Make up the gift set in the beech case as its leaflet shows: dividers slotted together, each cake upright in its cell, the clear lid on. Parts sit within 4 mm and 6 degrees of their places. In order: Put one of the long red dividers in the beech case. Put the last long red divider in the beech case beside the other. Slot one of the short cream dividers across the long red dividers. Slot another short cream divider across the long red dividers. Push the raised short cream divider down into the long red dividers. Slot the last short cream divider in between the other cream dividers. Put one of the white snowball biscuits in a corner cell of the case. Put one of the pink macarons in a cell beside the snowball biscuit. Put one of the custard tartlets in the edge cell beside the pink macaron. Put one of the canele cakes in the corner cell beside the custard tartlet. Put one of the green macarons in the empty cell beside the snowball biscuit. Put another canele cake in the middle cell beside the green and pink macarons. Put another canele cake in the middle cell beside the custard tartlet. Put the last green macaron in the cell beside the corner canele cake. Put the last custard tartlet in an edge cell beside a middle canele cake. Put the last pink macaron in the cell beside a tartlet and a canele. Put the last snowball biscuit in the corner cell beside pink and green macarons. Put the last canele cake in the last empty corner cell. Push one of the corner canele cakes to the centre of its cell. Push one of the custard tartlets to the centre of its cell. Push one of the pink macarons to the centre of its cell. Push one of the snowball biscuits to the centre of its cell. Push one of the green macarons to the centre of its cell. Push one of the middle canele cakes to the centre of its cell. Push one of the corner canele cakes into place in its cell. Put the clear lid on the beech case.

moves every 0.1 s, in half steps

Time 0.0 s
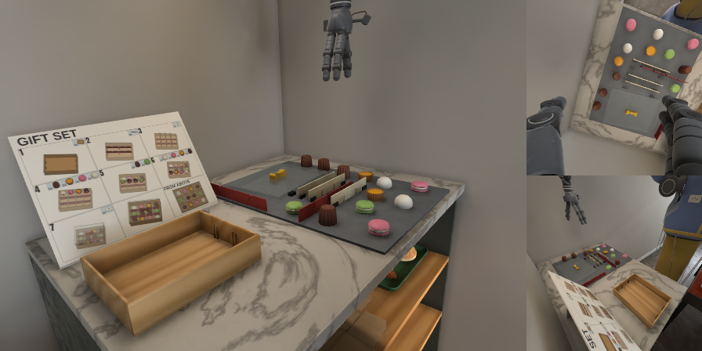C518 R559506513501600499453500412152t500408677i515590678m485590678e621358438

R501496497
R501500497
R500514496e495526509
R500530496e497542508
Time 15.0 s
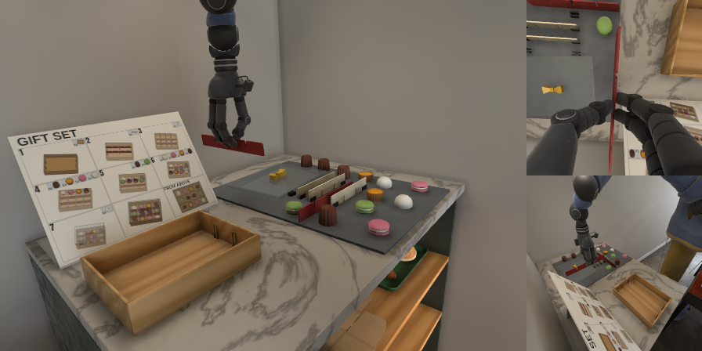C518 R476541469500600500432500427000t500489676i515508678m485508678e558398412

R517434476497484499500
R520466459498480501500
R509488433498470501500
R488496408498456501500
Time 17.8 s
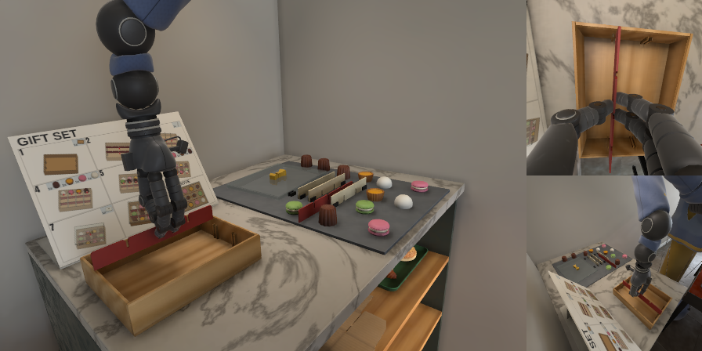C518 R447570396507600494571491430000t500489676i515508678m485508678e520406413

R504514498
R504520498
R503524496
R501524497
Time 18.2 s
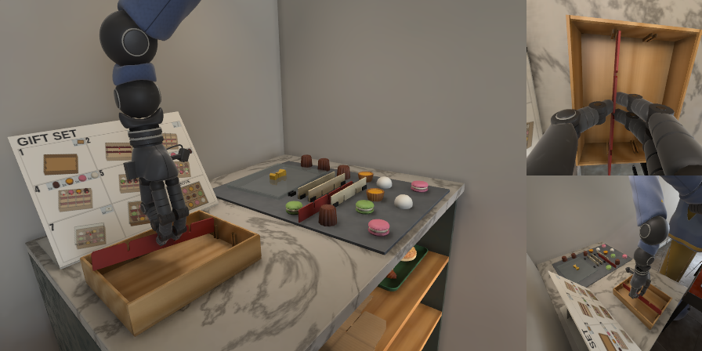C518 R447575396506600493571491431000t500489676i515509678m485508677e519410415

R502518499
R502510499
hold
hold
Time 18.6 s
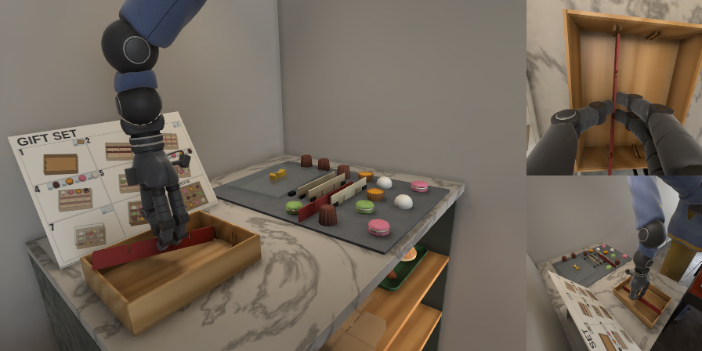C518 R447577396506600493571491431000t500489675i515509678m485508677e518411415

R503494496
R503486496
R503478496503500496500
R504474498506500495500
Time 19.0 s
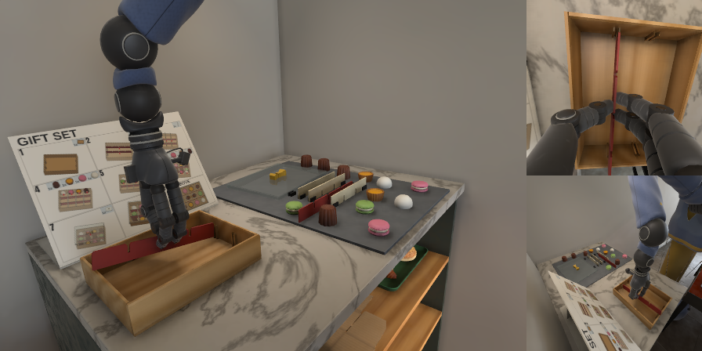C518 R447575396507600493571491431000t500489675i515509678m485508677e519410415

R502476499509498491500
R502480499512498488500
R502482499513498487500
R502482499513498487500
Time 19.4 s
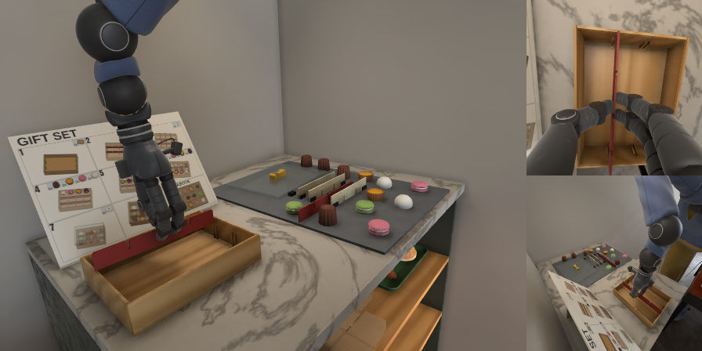C518 R447571396514599501571491431000t500489675i515509678m485508677e512408412

R503480496513498489500
R503482496511498490500
R504486498
R502494499503500496500
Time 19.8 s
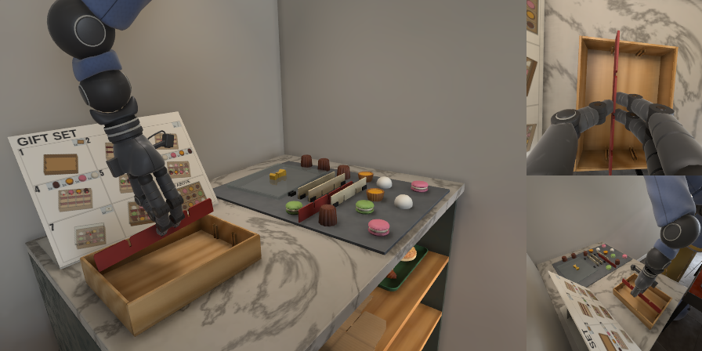C518 R447568396521597508572491431000t500489675i515508678m485508677e506406408

hold
hold
R504498498
R504500500499500503500
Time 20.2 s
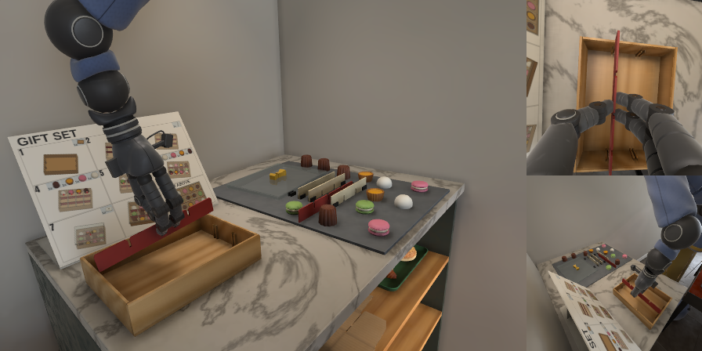C518 R447568396521597509572490431000t500489675i515508678m485508677e505406408

R503502501497502504500
R504504503496502504500
R504504503496502506500
R505504502496500506500
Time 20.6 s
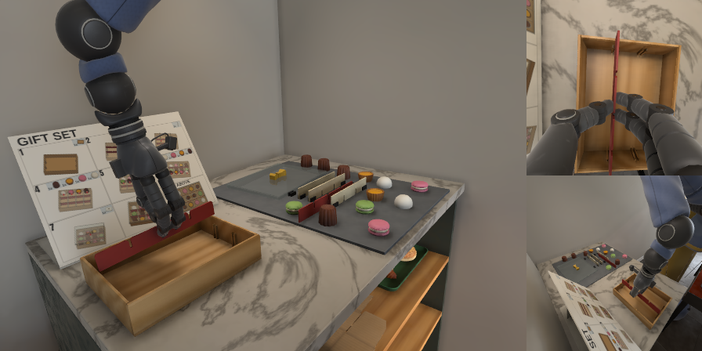C518 R448570397518598506571491430000t500489675i515508678m485508677e509407410

R504508498497500504500
R504514498
R502516499
R502516499e487518506
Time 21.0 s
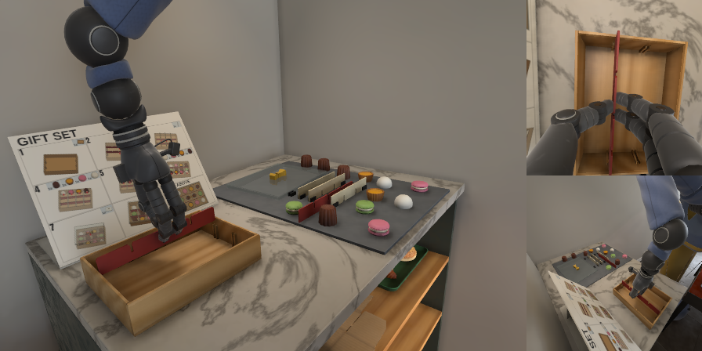C518 R448573397517598505571491430000t500489675i515508678m485508677e509409411

R504516498e489516505
R504514498
hold
hold
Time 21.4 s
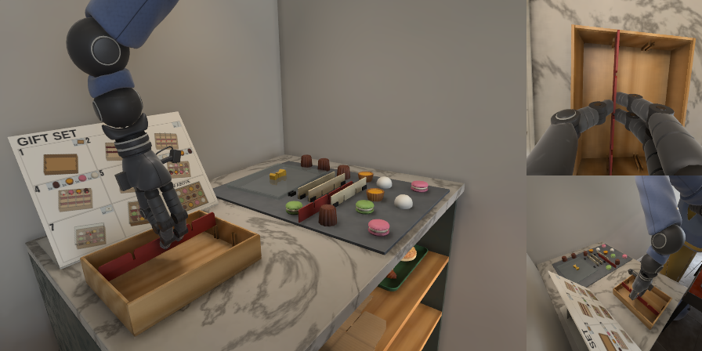C518 R448576397517598505571491430000t500489675i515508678m485508677e508411412

hold
R502510499
R502524499
R504530498
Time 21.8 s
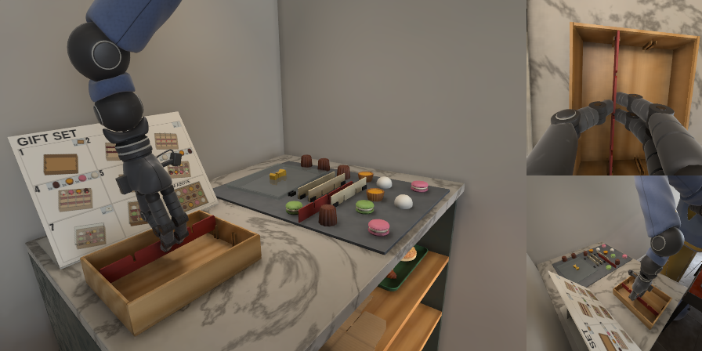C518 R448579397517598505571491430000t500489675i515508678m485508677e507414413

R502526499
R502514499
Ri500481491m500483493
R503498496
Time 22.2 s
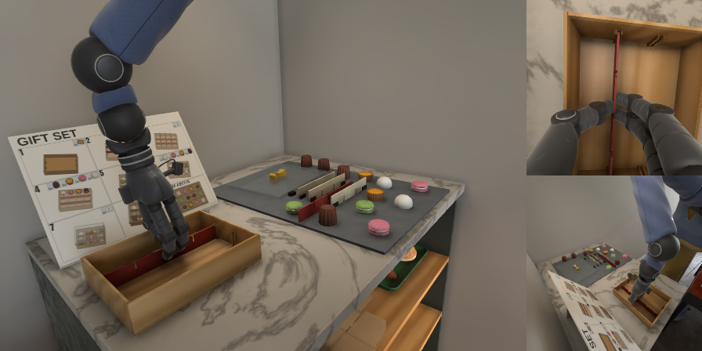C518 R448583397517598504571491430000t500489675i515509678m485508677e506417414

hold
Rt500517492i500485493m500487495
Rt500506497i500495498m500496498
Rt500499500i500501500m500501500
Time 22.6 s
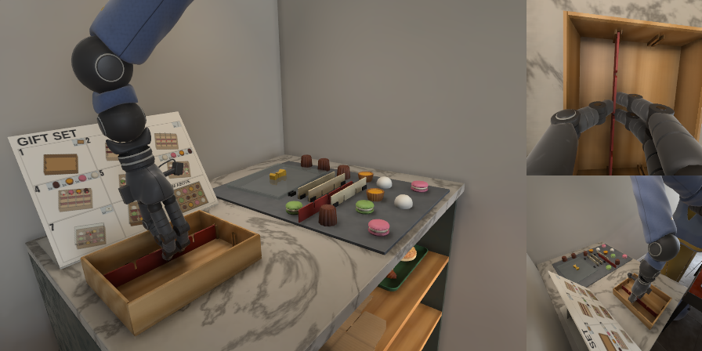C518 R448582397517598504571491430000t500489676i515509678m485509678e506417414

Rt500498500i500502500m500502500
Rt500497500i500503500m500503500
Rt500496500i500504500m500504500
Rt500493500i500508500m500508500
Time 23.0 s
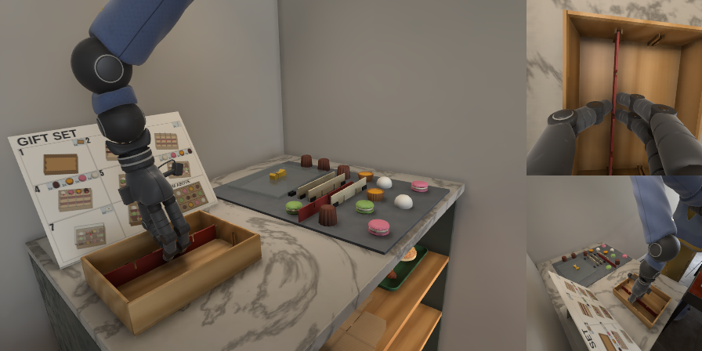C518 R448583397517598505571491430005t500485676i515513678m485513678e506417414

Rt500495500
Rt500497501
Ri500502500
R502494499
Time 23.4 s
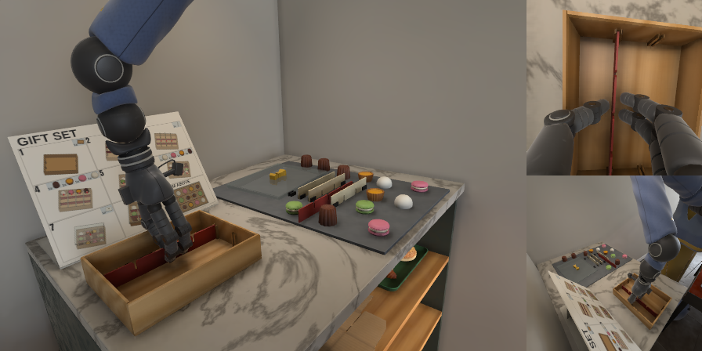C518 R448583397517598505571491430015t500480677i515519678m485519678e506417414

R504480500
R511464504
R535448516
R562440534
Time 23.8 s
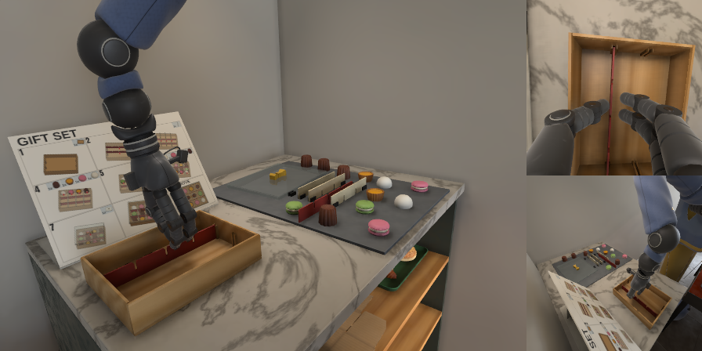C518 R453575400517598505571491430015t500480677i515519678m485519678e510410412

R589452550499500503500e570432483
R604472560498500505500e578440486
R612488565496500506500e580452490
R613496567497500508500e576462491
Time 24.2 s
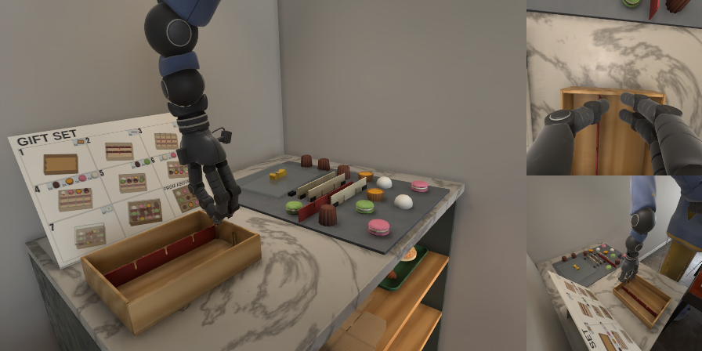C518 R474570412513599503572493430015t500480677i515519678m485519678e527396408

R616498568499500507500
R615496566499498507500
R615496566497498508500
R615496566497500508500
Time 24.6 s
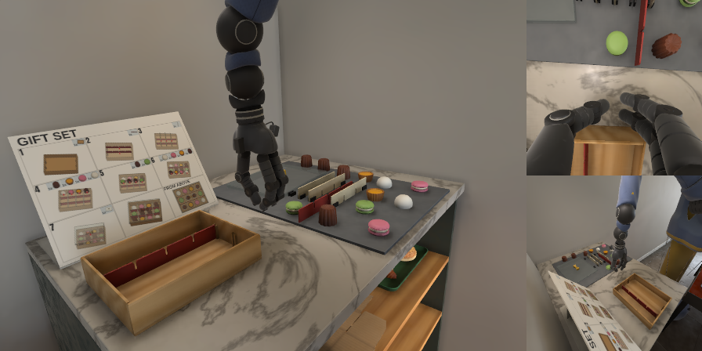C518 R498570426507600501572496431015t500480677i515519678m485519678e543388405

R615496566499500507500
R614496564499500507500
R610496564499500507500
R601496559498500505500
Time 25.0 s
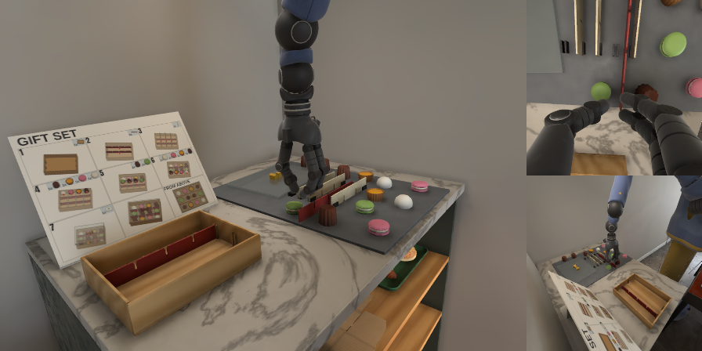C518 R521570440501600500573499431015t500480677i515519678m485519678e557385403

R574498541499500503500
R548496525
R521496510
hold
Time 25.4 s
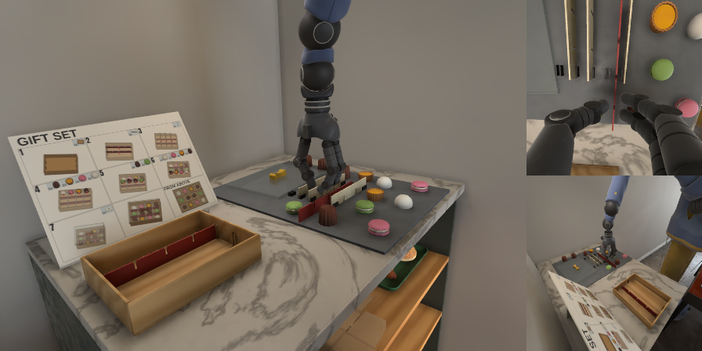C518 R530570445500600500573500431015t500480677i515519678m485519678e562384402

R499498498
hold
hold
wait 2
R496498497
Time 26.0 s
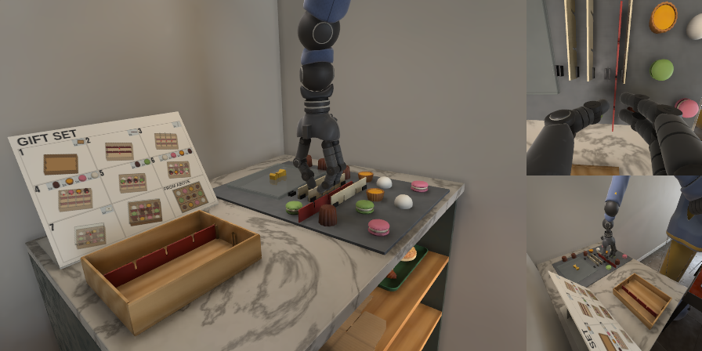C518 R530570445500600500572500431015t500480677i515519678m485519678e561384402

hold
hold
hold
R507510501501500502500i500499500m500499500
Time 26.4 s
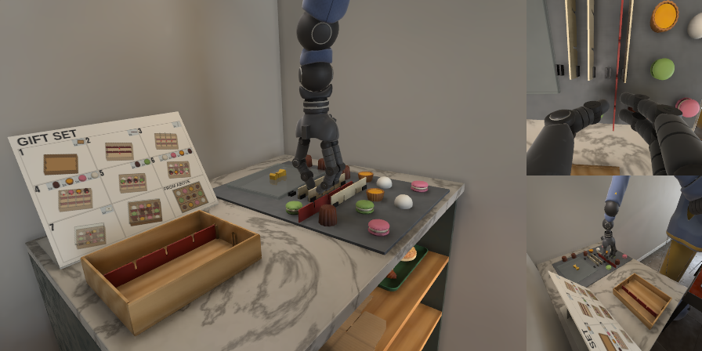C518 R530570445500600500572499431015t500480677i515519678m485519678e561385402

R510524502
R511538504
R510544502
R506542499
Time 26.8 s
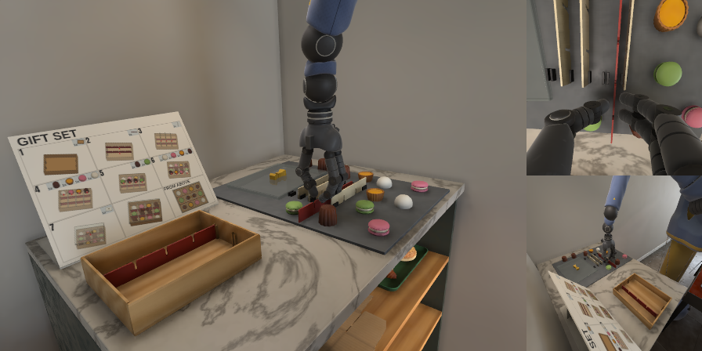C518 R532578446500600500572500431015t500480677i515518678m485518678e561390407

R504532498
R501516497
hold
hold
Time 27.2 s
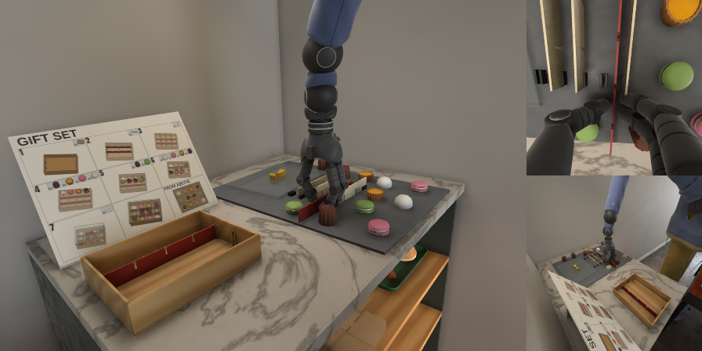C518 R532583446500600500572500431015t500480677i515518678m485518678e560394409

R501496497
hold
hold
Rt500505500i500495500m500496500
hold
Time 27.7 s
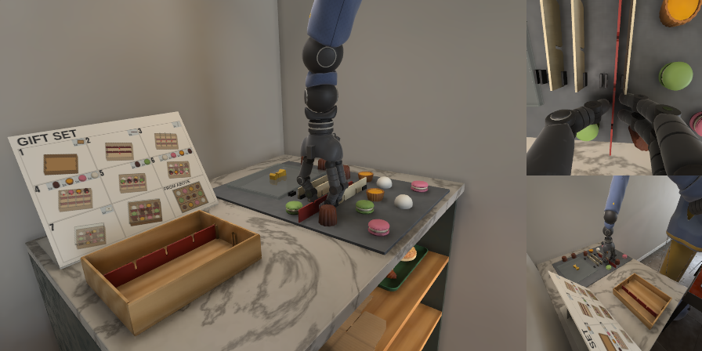C518 R532583446500600500572500431011t500483677i515516678m485516678e560394409

Rt500505500i500495500m500496500
Rt500505500i500495500m500496500
Rt500505500i500495500m500496500
Rt500505500i500495500m500496500
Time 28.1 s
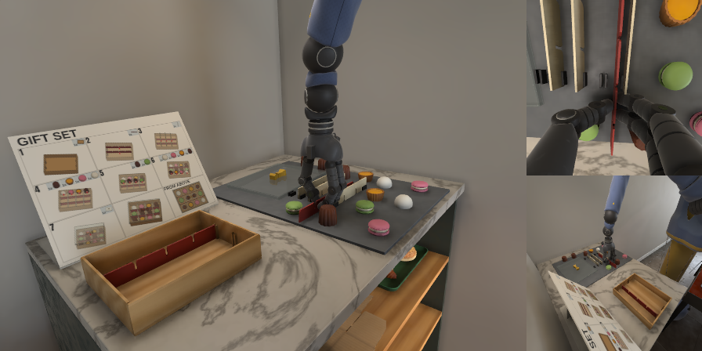C518 R532583446500600500572500431001t500488677i515511679m485512678e560394409

R499490498t500501500i500499500m500496501
R499480498t500502499i500498499m500500501
R501464497t500511495i500492496m500494497
R501446497t500520490i500485493m500487493
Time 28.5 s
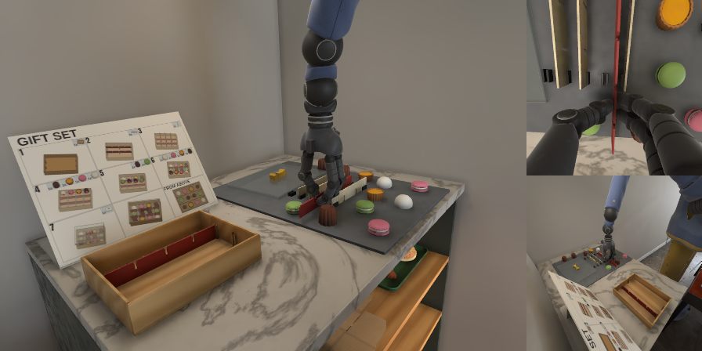C518 R532578446500600500572500431000t500489677i515510678m485511678e560391407

R501442497t500526486i500480491m500481490
R501452497t500524487
R501472497
R501488502
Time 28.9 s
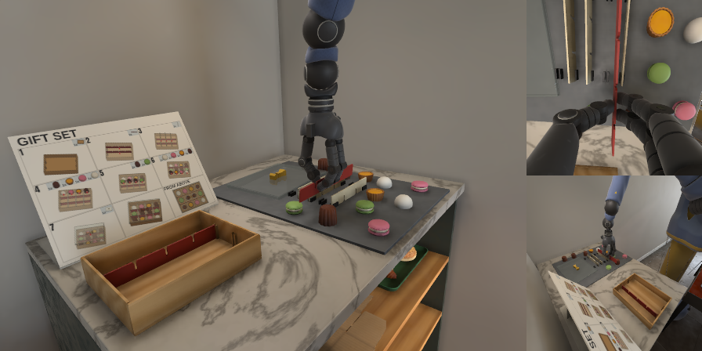C518 R532569446500600500572500431000t500490676i515509678m485510677e562384401

Ri500481491
hold
hold
R500496496
hold
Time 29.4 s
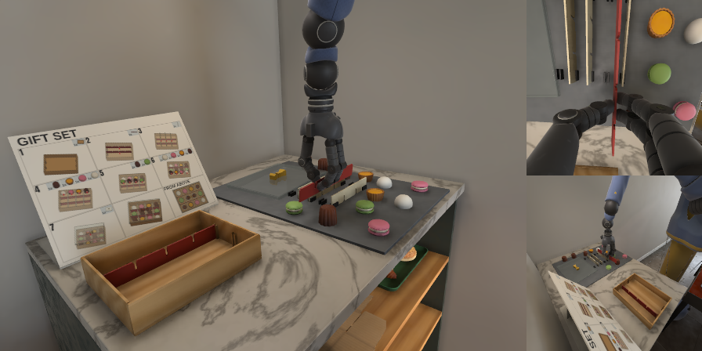C518 R532569446500600500572500431000t500490676i515509678m485510677e562384401

R500496496
hold
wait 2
R494484492
R483472484
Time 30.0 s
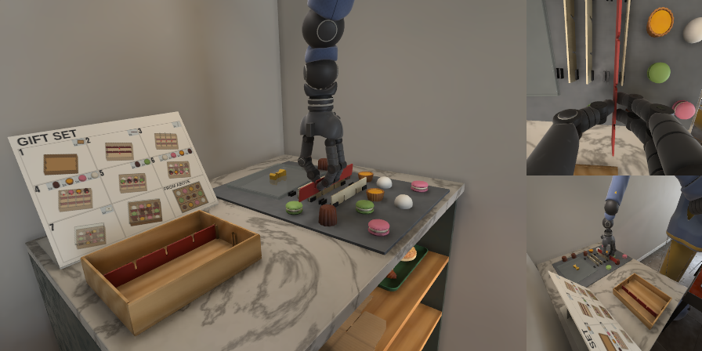C518 R532569446500600500572500431000t500490676i515509678m485510677e562383401

R459468462
R434472443
R417482432499500498500e473500500
R413490427498502496500
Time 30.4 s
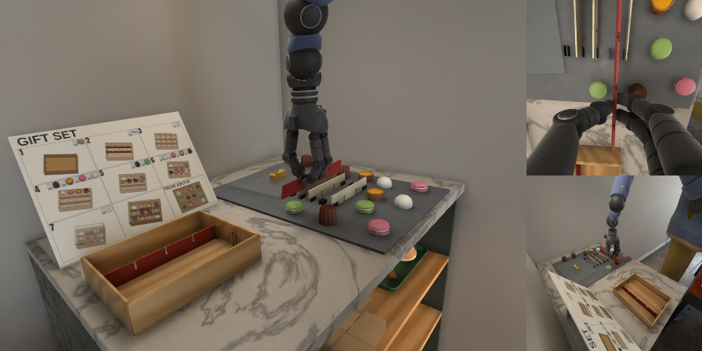C518 R519563435500600500572500431000t500490676i515509678m485510677e559379397

R412496425496502497500
R412498425496500497500
R412498425496500497500
R413498427498502496500
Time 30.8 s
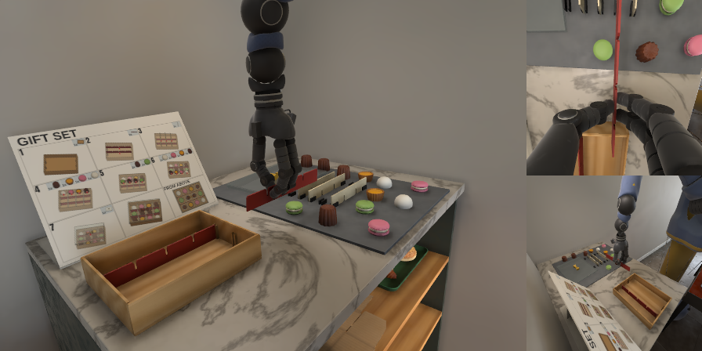C518 R500563420503600498572497430000t500491676i515509678m485510677e550380399

R414498425496502497500
R412498425496502497500
R413498427
R414500426496500497500
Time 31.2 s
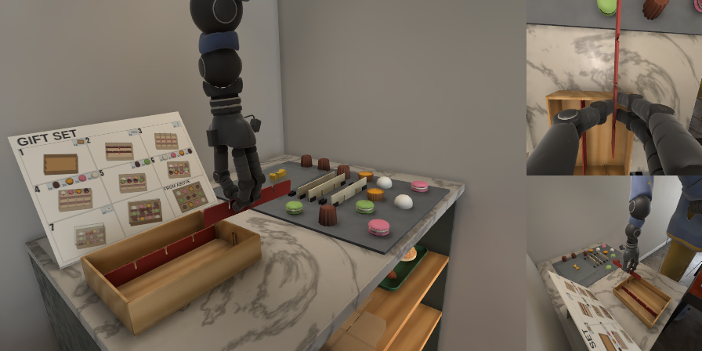C518 R481563405505600497571494430000t500491676i515509678m485510677e539384402

R418504429
R425510434499502498500
R444514450e447540519
R464514469498500501500e462530514
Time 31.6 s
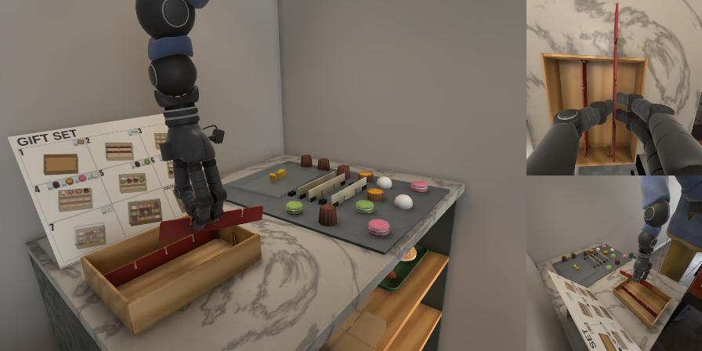C518 R465566392508600496570492429000t500491676i515509678m485510678e527392405

R486506485e483520511
hold
hold
hold
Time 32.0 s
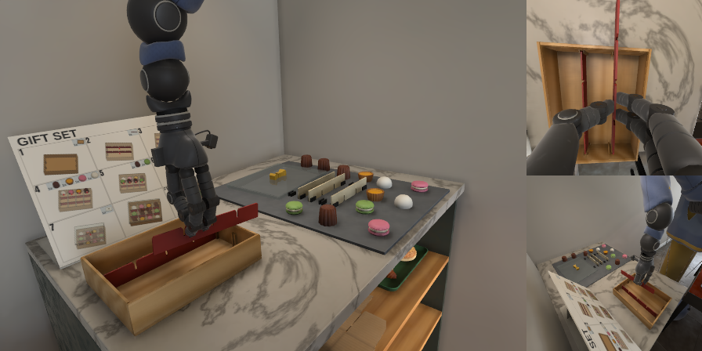C518 R463567390507600495570492429000t500491676i515509678m485510678e525393406

hold
hold
R503498501
hold
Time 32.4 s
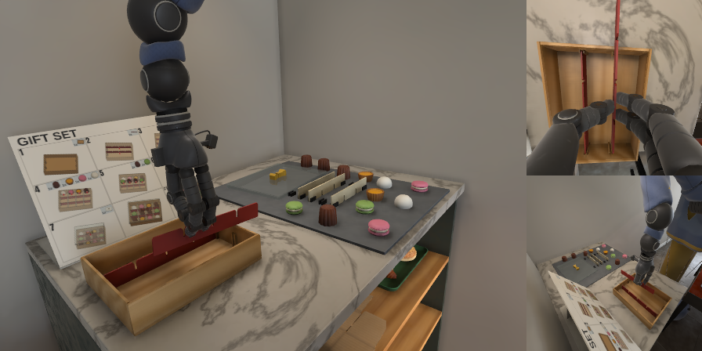C518 R463567390507600495570492429000t500491676i515509678m485510678e525393406

R504498500
hold
hold
hold
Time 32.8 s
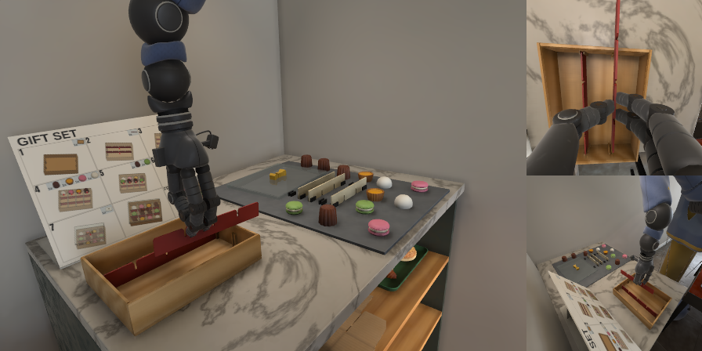C518 R464567390507600495570492429000t500491676i515509678m485510678e526394406

R491498487
R478500473
R468500462
R463500456
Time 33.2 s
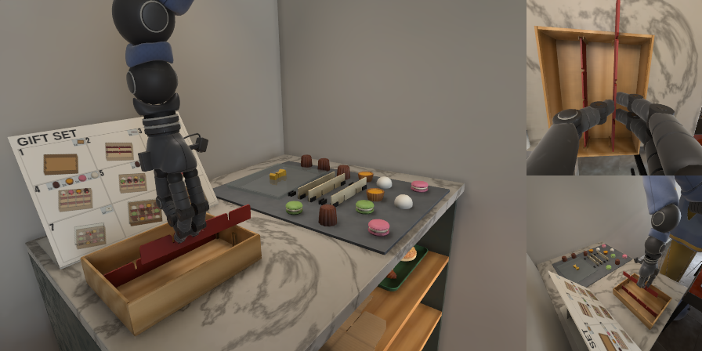C518 R458567385507600495570492429000t500491676i515509678m485510678e522396407

R461502452t500522488m500481490
R464504455
R476506469
R490510485
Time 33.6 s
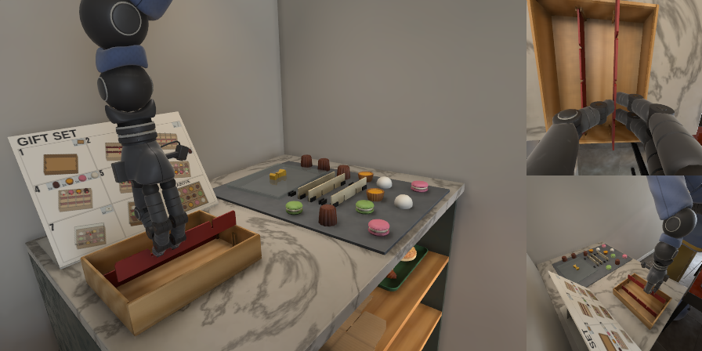C518 R451569378508600496570492429000t500491676i515509678m485510678e515401409

R499512494
R503516496
R504520498
R502524499e489524510
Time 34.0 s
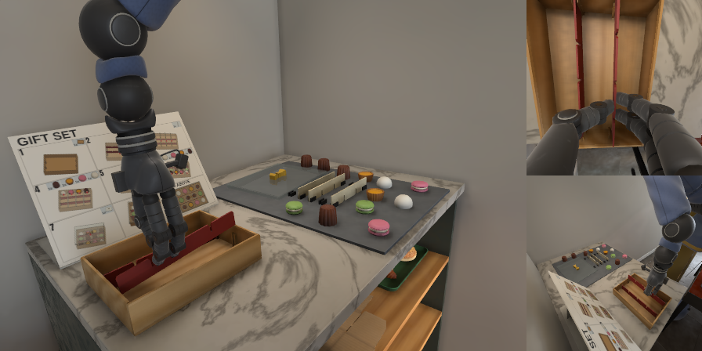C518 R451573377508600496570492429000t500490676i515509677m485510678e513405410

R502524499
R502520499
R502510499
hold
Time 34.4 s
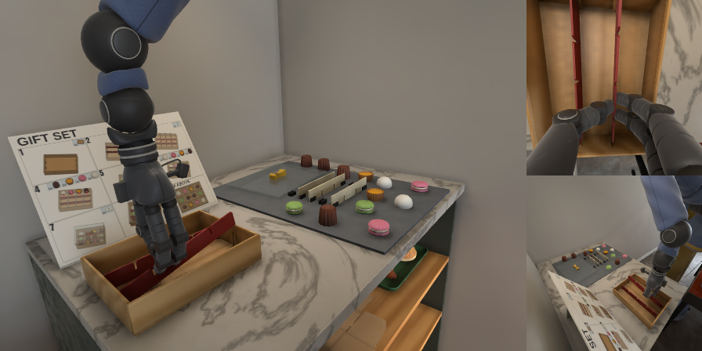C518 R451577377508600496570492429000t500490676i515509677m485510678e511408411

R504498498
hold
Rt500517492i500486495m500485493
Rt500506498i500495499m500495498
Rt500499500i500501500m500501500
Rt500498500i500502500m500502500
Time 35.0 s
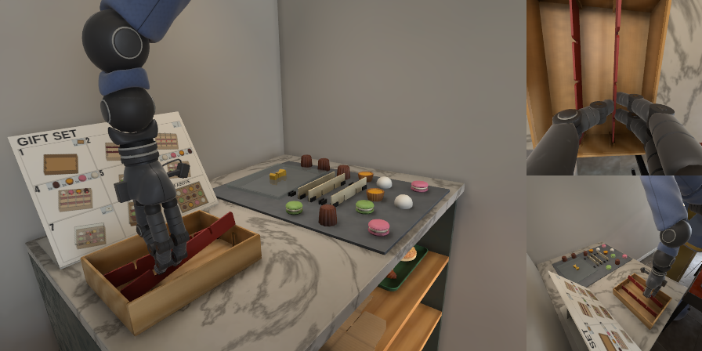C518 R451577377507600496570492429000t500489677i515510678m485511678e511408411

Rt500497499i500503499m500503499
Rt500497499i500503499m500503499
Rt500497500i500503500m500503500
Rt500497500m500501500
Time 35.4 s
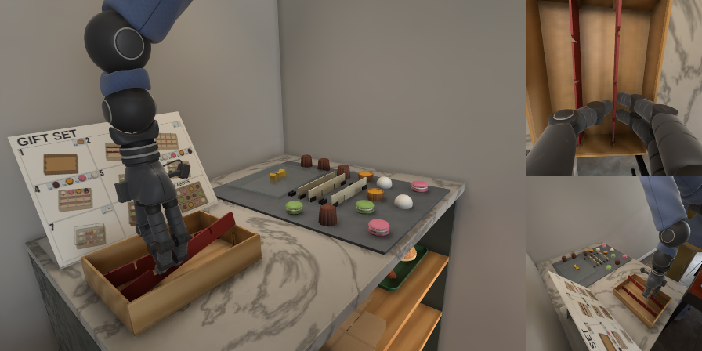C518 R451577377507600495570492429006t500485676i515513677m485515677e512408412

Ri500502501
R502500499
R502506499m500501500
R502508499
R501508497t500499501
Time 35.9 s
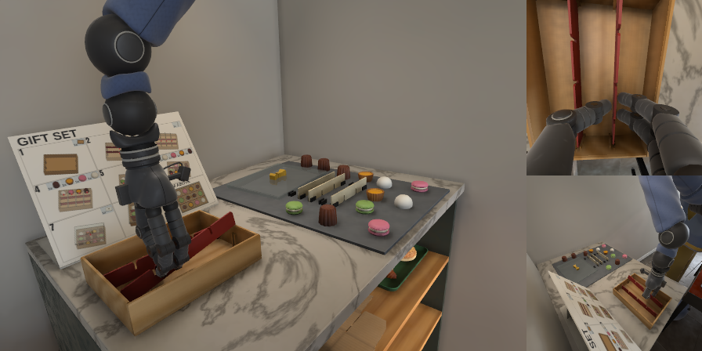C518 R451579377507600495570492429008t500484676i515515678m485515678e511409412

hold
R504498498
hold
hold
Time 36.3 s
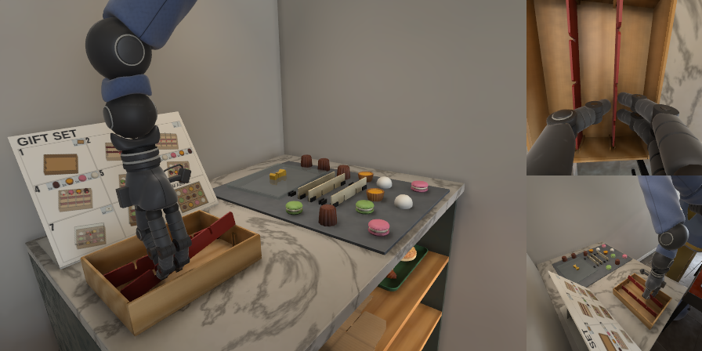C518 R451579377507600495570492429010t500483677i515515678m485516678e511410412

Rt500505500i500496500m500497501
Rt500506500i500495500m500496501
Rt500506500i500495500m500496500
Rt500506500i500495500m500494500
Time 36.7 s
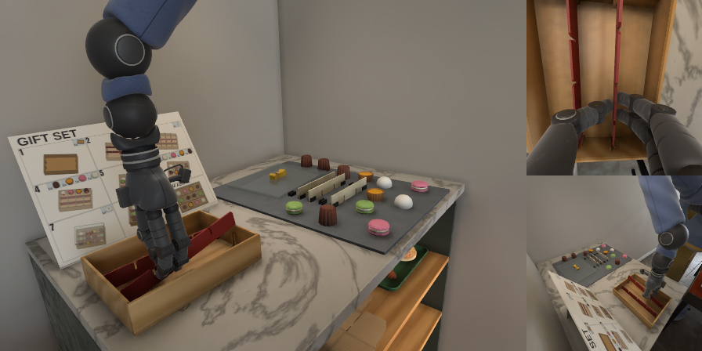C518 R451579377507600495570492429001t500488677i515511678m485513678e511410412

Rt500501500i500499500m500494500
Rt500505498i500496499m500497499
Rt500514493i500489495m500490495
Rt500523488i500483492m500485492
